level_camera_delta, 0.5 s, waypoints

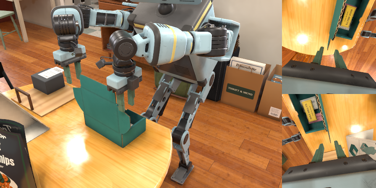R -261 476 894, 1 100 -2, -65 0 -76, 35. L -50 478 711, 1 100 3, 64 -3 77, 35. Base. Camera 690, 0 52 85, 100 0 0

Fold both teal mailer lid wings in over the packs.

R497543498502500498495 L498543498501500499495 B500500500
